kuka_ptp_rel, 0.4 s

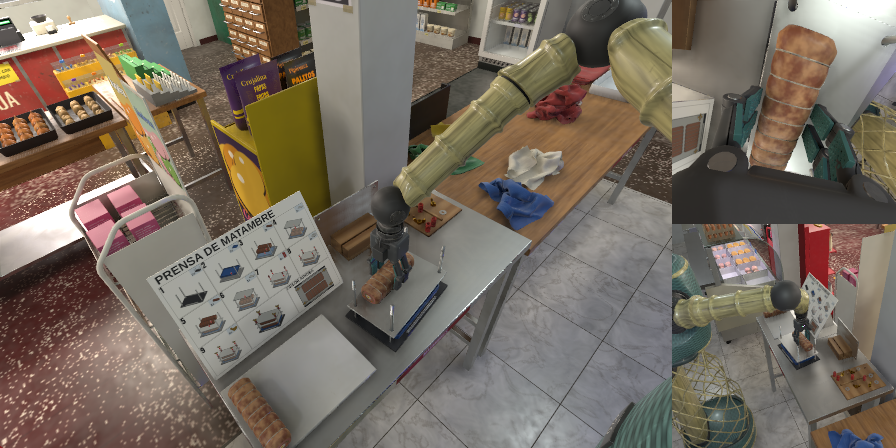R joints 109 32 42 108 97 50 -31, 683 -153 962, -1 0 -100, -99 -13 1, 64. Torso joints 826. Base. Camera 275 301 1722, 59 -43 -69, -65 -76 -8

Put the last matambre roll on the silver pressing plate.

PTP_REL {A1 0.03, A2 0.10, A3 -0.07, A4 0.05, A5 -0.05, A6 -0.02, A7 -0.04}
